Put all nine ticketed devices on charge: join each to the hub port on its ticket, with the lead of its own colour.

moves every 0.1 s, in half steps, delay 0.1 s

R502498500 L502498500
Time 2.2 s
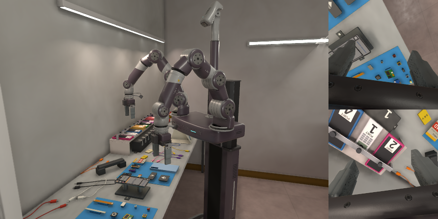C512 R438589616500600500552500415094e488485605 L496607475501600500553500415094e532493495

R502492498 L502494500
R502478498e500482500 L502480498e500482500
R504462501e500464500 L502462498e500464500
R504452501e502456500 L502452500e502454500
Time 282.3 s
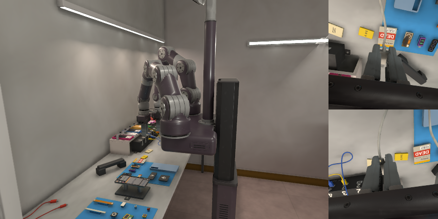C512 R492608592500600500470500405010e506483579 L468607570500600500471500404014e488504522

B494441496
B494445497
B495450497
B496457497
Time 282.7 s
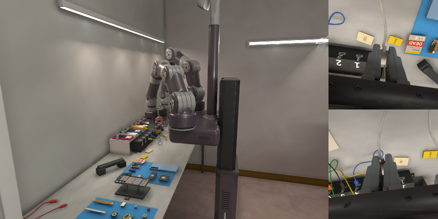C512 R502608617500600500469500405010e516483603 L479607595500600499470499405014e498504546

R499496494 B496465498
B497475499
B499486499
hold
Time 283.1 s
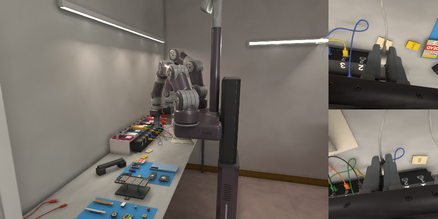C512 R509608632500600500469500405010e523483618 L485607610500600499470499405014e504504561

hold
hold
hold
hold
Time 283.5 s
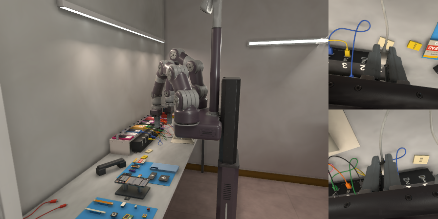C512 R509607632500600500469500405010e523483619 L485607610500600500469500405014e504504562

hold
hold
hold
hold
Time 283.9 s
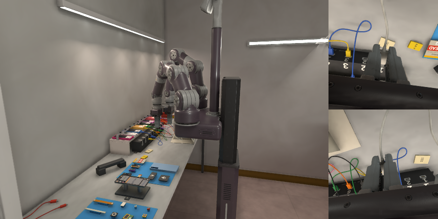C512 R509608633500600500469500405010e523483619 L485607611500600500469500405014e504504562

hold
hold
hold
R488508499 L490522500
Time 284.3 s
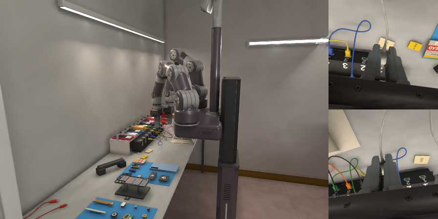C512 R509608633500600500469500405010e523483619 L485607611500600500469500405014e504504562

R473520502 L475548501
R458532503500498500500 L465570501500498500500
R448538505 L459584501
R446540505500498502500 L457590501502498500500
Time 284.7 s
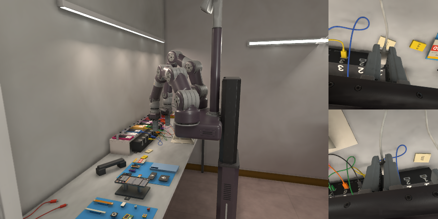C512 R504612633501600500469500405010e517487621 L481616611501600499470499405014e500512565

R448538505 L459586501
R454532502502498502500 L459576501502498502500
R463526502 L458564503502498502500
R475518501 L464544505
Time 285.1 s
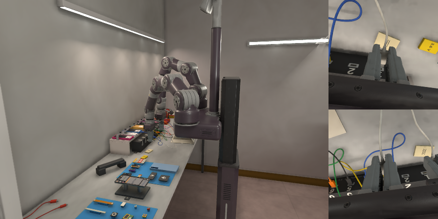C512 R492621635501600500470500405010e508496623 L471635612501600499471499404014e494529568

R484510501 L474524505
R492504500 L485510501
R498500498500498500500
hold
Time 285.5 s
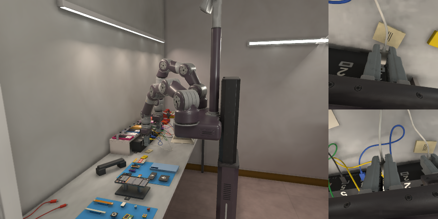C512 R488624636500600500470500404010e505500624 L465642613501600499472500404014e490538569

hold
hold
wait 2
R501496496
hold
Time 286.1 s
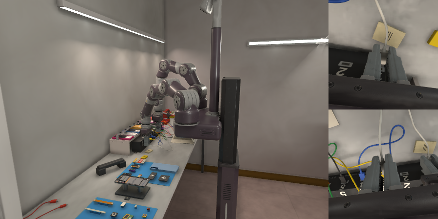C512 R488624636500600500471500404010e505500624 L465642613500600500472500404014e490538569

hold
hold
L500498500
L500498502500498500500
L498498502
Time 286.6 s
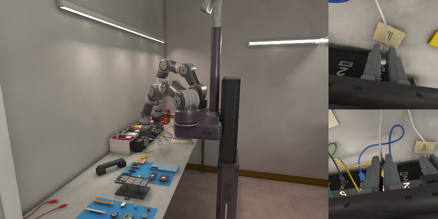C512 R488624635500600500471500404010e505499624 L465642614500600500472500404014e490538569

L496498501
L487498501
L481498502
L485498501
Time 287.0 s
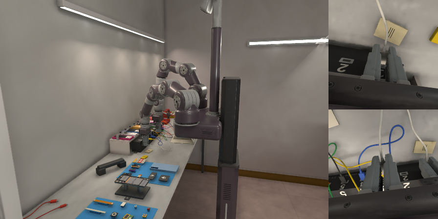C512 R488624635500600500471500404010e505499624 L463642615500600499473500404014e489540569

hold
hold
hold
L492498498
L489498502
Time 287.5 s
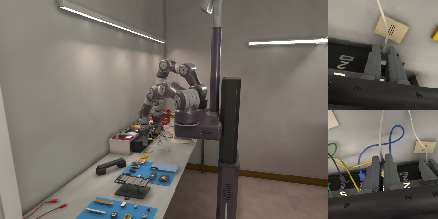C512 R488624635500600500471500404010e505499624 L462642615501600500472500404014e489541569

L487498501
L487498501502500502500
L494498499
L501498496
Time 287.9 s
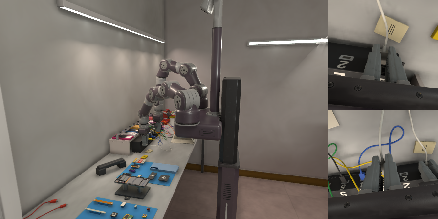C512 R489624635500600500471500404010e505499624 L462642615501600499472499404014e488542568

L503498497
hold
hold
L503498497500500500510
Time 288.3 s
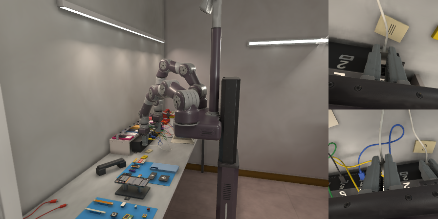C512 R488624635500600500471500404010e505499624 L462642615500600500472500404014e489540569

hold
hold
hold
R500498498 L503492497
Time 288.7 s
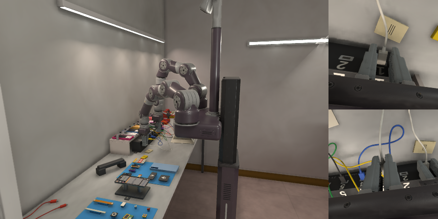C512 R488624635500600500471500404010e505499624 L462642615500600500472500404024e489540569

R497498495 L508468492500506500500
R490496492 L514440485500514500500
R486494489 L510418472500528500500
R484492488 L503406458500540500500
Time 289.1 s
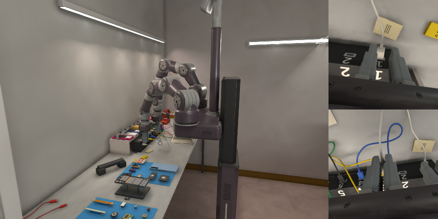C512 R486624635500600500471500404010e504499623 L464633613500600500465500406024e490533568

R481488486 L490408441500546500500
R477486483 L479418428500548500500
R475484482 L467434417498548500500
R473482482 L458450411498548500500
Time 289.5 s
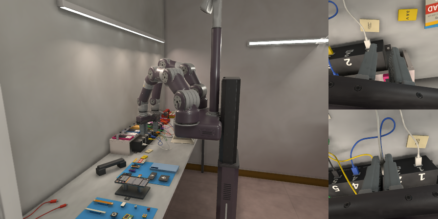C512 R482621632500600500471500404010e503499620 L461615600500600501435501424024e489512559

R473484482 L453466406498546500500
R476486480 L449476403498546502500
R476486480 L446490402498548502500
R474488480 L443500404498548502500
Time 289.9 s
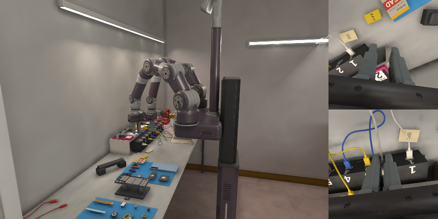C512 R476618628500600500471500404010e501497616 L450609580500600501413500451024e485501547

R472494480 L443508404498546502500
R472498480 L443514404498546502500
R472502480 L443522406498548500500
R471506481 L444528408500548500500
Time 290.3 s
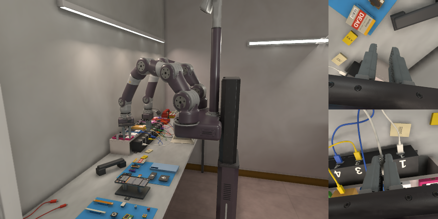C512 R469618624501600500471500404010e499497613 L438611560500600500401500484024e477500536

R473512484 L444532408500546502500
R476514487 L444536408497546503500
R478514489 L446540410498548502500
R479514491 L447542413500548502500
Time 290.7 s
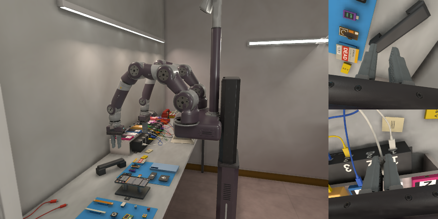C512 R463620621501600500471500404010e495501611 L426619540500600500402500519024e467506526

R483516494 L448544411500546502500
R484514497 L450544411500546502500
R486512497 L450544411500548502500
R488510499 L451544414499548504500
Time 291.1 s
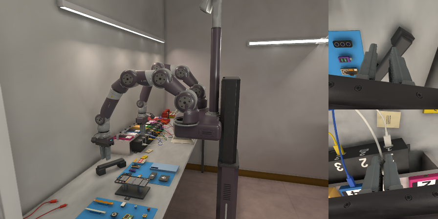C512 R459624620501600500471500404010e492505610 L415628522501600501414500552024e459515515

R490506500 L455540416499544504500
R492504500 L459534424498540502500
R496504501 L468524442498530502500
R497502503 L480514461500520502500
